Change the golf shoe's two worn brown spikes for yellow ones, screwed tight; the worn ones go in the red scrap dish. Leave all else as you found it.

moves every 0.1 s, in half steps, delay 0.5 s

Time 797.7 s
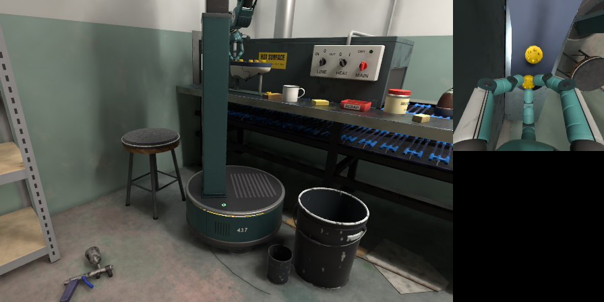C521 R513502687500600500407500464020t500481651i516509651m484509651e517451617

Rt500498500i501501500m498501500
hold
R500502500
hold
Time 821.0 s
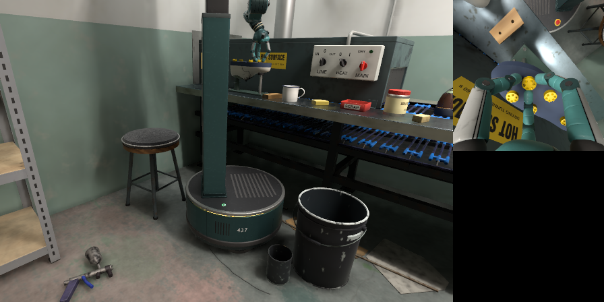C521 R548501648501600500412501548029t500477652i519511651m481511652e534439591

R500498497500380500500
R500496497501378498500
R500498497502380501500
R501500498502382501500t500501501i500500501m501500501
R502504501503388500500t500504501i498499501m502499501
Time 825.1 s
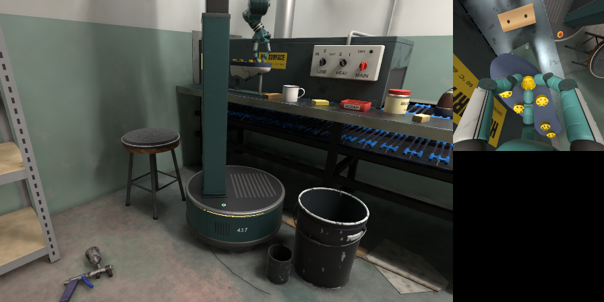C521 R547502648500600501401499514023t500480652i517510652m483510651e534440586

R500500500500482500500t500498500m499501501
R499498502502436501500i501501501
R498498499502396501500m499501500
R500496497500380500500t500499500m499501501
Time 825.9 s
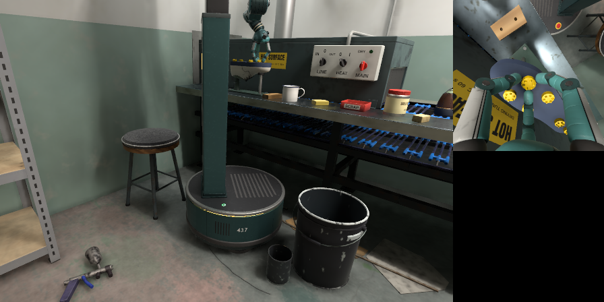C521 R547502649499600500404499530031t500476652i521512652m480512652e534440588

R502502501503402500500t500504500m504498500
R502502501503436500500t500502499i496498498m504497498
Rt500505498i492495496m507496496
R500500500500526500500
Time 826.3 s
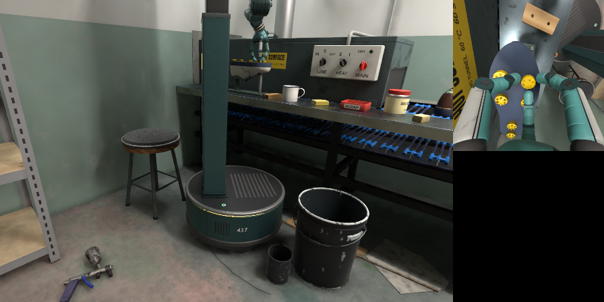C521 R547501648499600499417499445033t500475652i521512652m478512653e535443573

R500500500500570500500
R500500500500596500500t500504498
R500500500498610499500t500505498m507496497
R500500500498618499500i491495496m508495496
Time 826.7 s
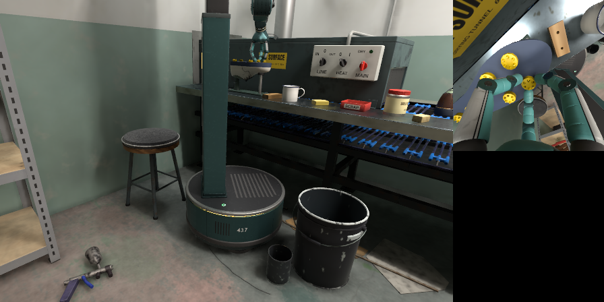C521 R547502648500600500469500405025t500479652i518510653m482510653e536444566

R500500500500620500500t500506497i490494495
R500498500500620500500t500504498i494497497m505497497
R500498500498622499500t500501500i499499500m501499500
R500498500498584499500t500499500i501500500m499500500
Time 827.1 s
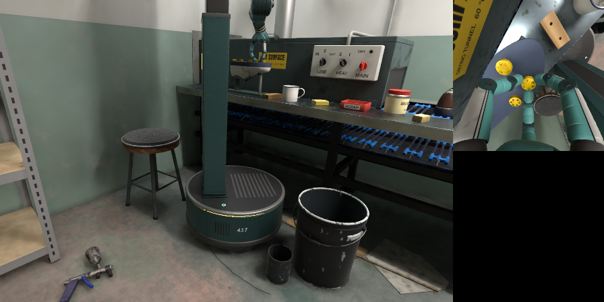C521 R547502648499600500434500425023t500480652i517510652m483510652e536444569

R500496500499492502500t500498500i501501500m499501500
R500496500499416502500t500498500i502501500m498501500
R500496497500384500500
R500498497502378501500
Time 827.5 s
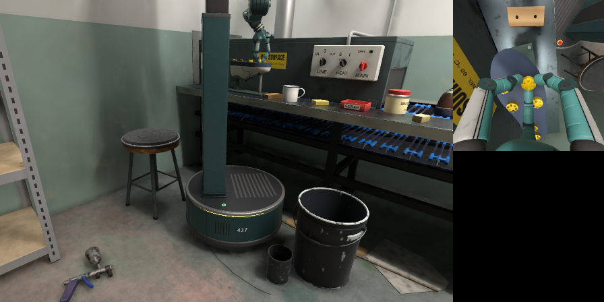C521 R547502648499600501400499491023t500480651i517510652m483510652e534441582

R501500498502378501500t500499500i501501500m498501500
R500502500503382500500t500503501i497498500m502499501
R500504500503392500500t500502500i496498499m503498499
R500504500503404500500t500500501i499500500m501500500
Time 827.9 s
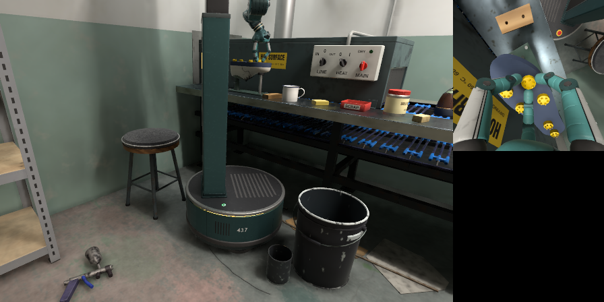C521 R547502649499600500402499519027t500478652i519511652m482510652e534441584

R502500501503436500500t500501499i499499499m501499499
Rt500505498i494497498m505497498
R500500500500526500500t500508497i490494496m510494496
R500502500499570502500m509495496
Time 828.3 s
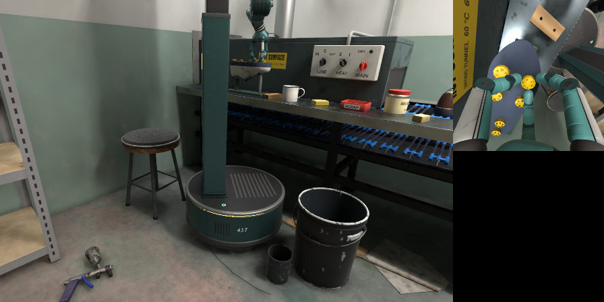C521 R547501648499600499430499428029t500478652i520511652m480511652e536444570

R500502500499596502500
R500500500498610499500i491495496m509495496
R500500500498618499500t500507497i490494495m510494495
R500500500498620499500
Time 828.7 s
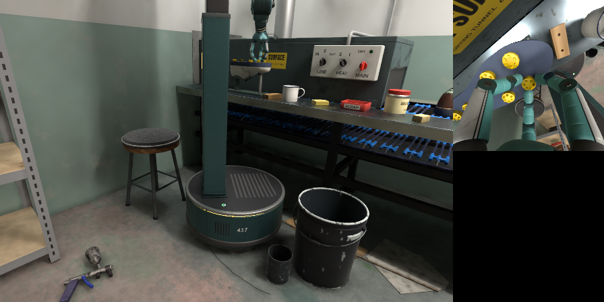C521 R547502648500600500471500404025t500480652i518510652m482510652e536444566

R500500500500622500500t500504498i494497497m506497497
R500500500500622500500t500501500i499499500m501499500
R500500500498602499500t500499500i501500500m499500500
R500498500498556499500t500498500i501501500m499501500
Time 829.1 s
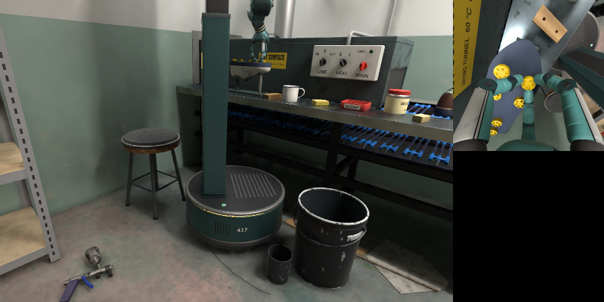C521 R547502648499600500420499440023t500481652i517510652m483510652e535443572

Rt500498500i502501500m498501500
R500500500499502502500t500498500
hold
Rt500498500i501501500m498501500
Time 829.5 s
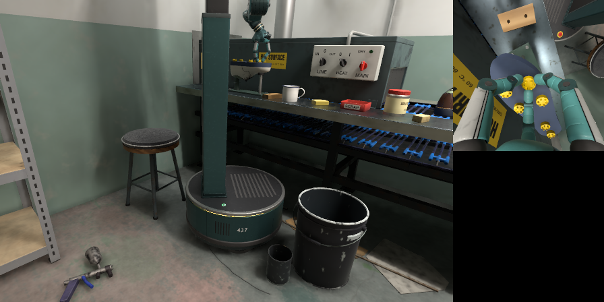C521 R547502648499600501401499514023t500480652i517510652m483510652e534440586

R499500502500482500500
R499500502500436500500i501501500
R498498499502396501500
R500496497502382501500
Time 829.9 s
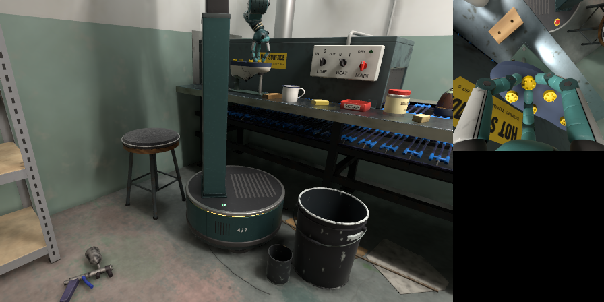C521 R547502648500600500412500548028t500478652i519511652m481511652e535439591

R501496496503380500500
R501500498501378498500
R500502500501382498500t500503500i496498500m503498500
R502502501502392501500t500504500m504498500
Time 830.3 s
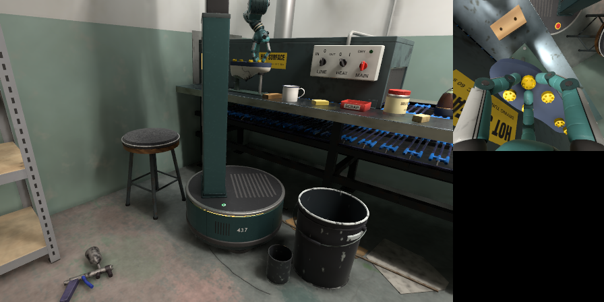C521 R547502649499600500404500529031t500476652i521512652m479512652e534440588

R502502501502404501500
R502502501503436500500i497498499m503498499
Rt500504498i493496496m506496497
R501500498500526500500i492496496
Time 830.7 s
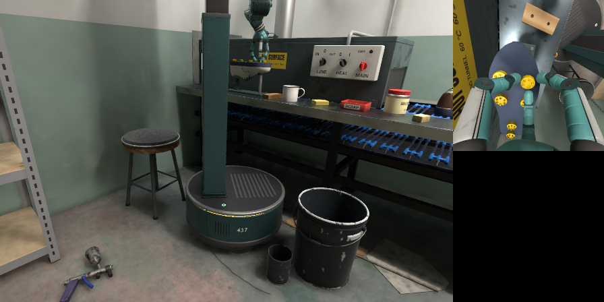C521 R547501648499600499411499454032t500476652i521512652m479512652e535443573

R500500500499570502500
R500500500500596500500i494497497
R500500500498610499500t500504498i494496497
R500500500498618499500t500505498i493496497m507496497
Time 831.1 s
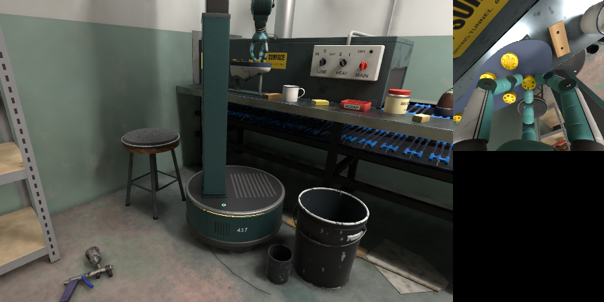C521 R547502648500600500469500405025t500479652i519511653m482510652e536444566

R500500500500620500500t500506498i492495496m508495496
R500498500500620500500t500503499i495497498m505497498
R500498500498622499500t500501500i499499500m501500500
R500498500498584499500t500499500i501500500m499501500
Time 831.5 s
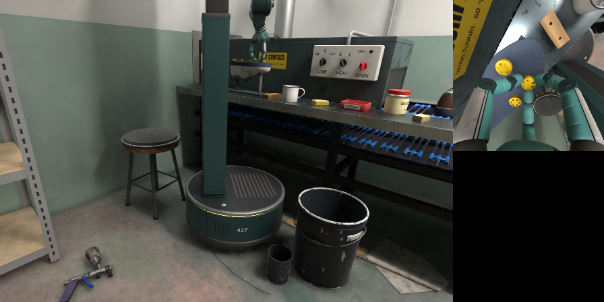C521 R547502648499600500442499419023t500480651i517510652m483510652e536444569

R500498500498492499500t500498500i501501500m498501500
R500498500499416502500
R500496497500384500500
R500496497502378501500i500500499
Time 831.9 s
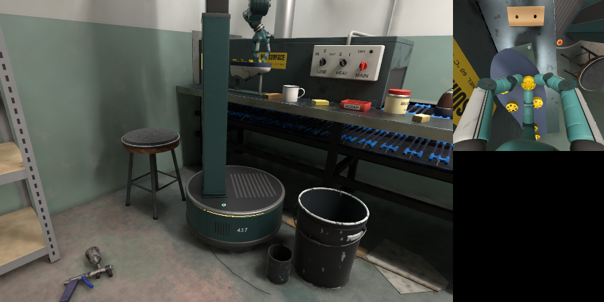C521 R547502648499600501400499491023t500480651i517510652m483510651e534441582

R500500500502378501500i501501500m499501500
R502502501503384500500t500503501i498499501m502499501
R500502500503392500500t500501500i497498499m503498499
R500502500503402500500t500500501i499500500m500500501
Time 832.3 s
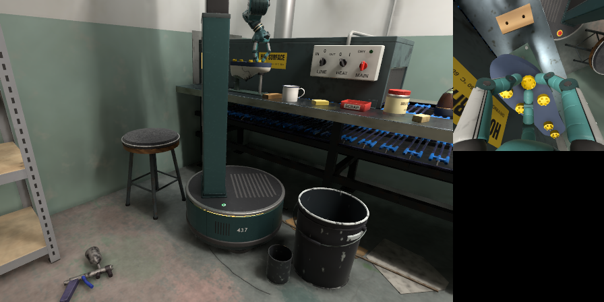C521 R547502649499600500400499509027t500478652i519511652m481511652e534441584

R502502501503436500500t500501499i498499499m501499499
Rt500505499i494496498m505497498
R501500498500526500500t500508497i489494495m510494495
R500500500499570502500t500505498i492496497m507496497
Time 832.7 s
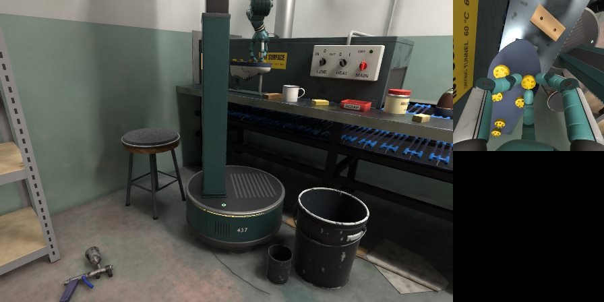C521 R547501648499600499430499428028t500478652i519511652m481511652e536444570

R500500500497594500500
R500500500498608499500t500505498i493496497m507496497
R500500500498618499500t500506497i492495496m508495496
R500500500500622500500t500507497i490495495m509495495
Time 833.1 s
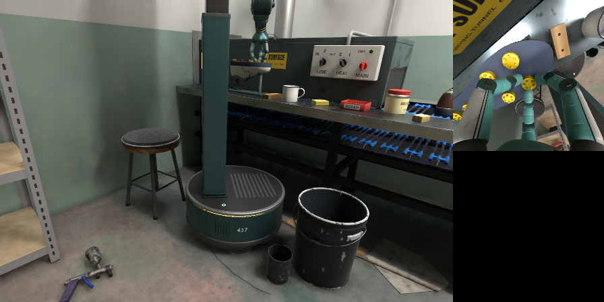C521 R547502648500600500471500404025t500480652i518510652m482510652e536444566

R499500502500622500500t500504498i494497497m506497497
R500500500498622499500t500501500i499500500m501500500
R500498500498602499500t500499500i501500500m499501500
R500498500498556499500t500498500i501501500m499501500
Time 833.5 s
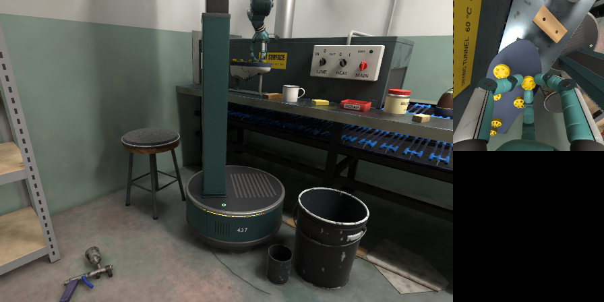C521 R547502648499600500420499439023t500480652i517510652m483510652e535443572

Rt500498500i502501500m498501500
Rt500498500m498501500
hold
R500500500499482502500t500498500i501501500m498501500
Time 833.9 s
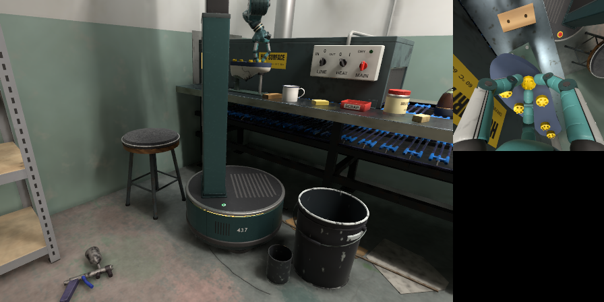C521 R547502648500600501403499525024t500480652i517510652m483510652e534440586

R499500502500436503500
R500498500502398501500i501501500
R500496497501382498500
R500498497501380498500
